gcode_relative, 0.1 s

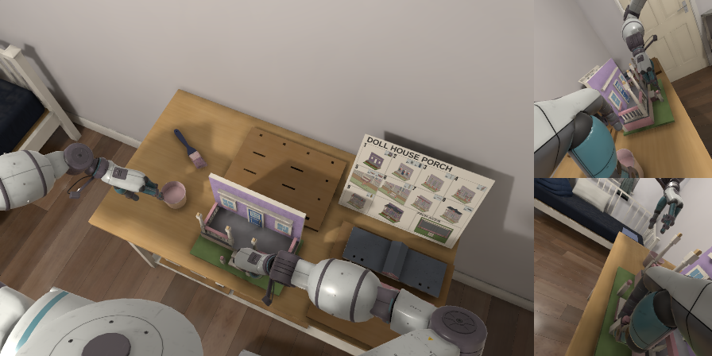R 396 -33 59, 1 5 -100, 25 97 5, 0, tips 21 44 153, 24 71 155, 9 56 78. L 489 348 174, 6 -25 -97, -22 94 -26, 46, tips 21 -12 153, 21 -103 154, 9 -54 93. Base. Camera 79 -208 1441, 42 15 -89, 32 -95 0

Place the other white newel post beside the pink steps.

T1 G91 G1 X-0.4 Y-0.2 Z-0.5
T1 M100 (thumb) -1.4 -5.0 1.5
T1 M100 (index) -0.7 5.5 2.1
T2 G91 G1 X0.0 Y0.0 Z0.0 A0.0 B0.0 C0.0 S46.1
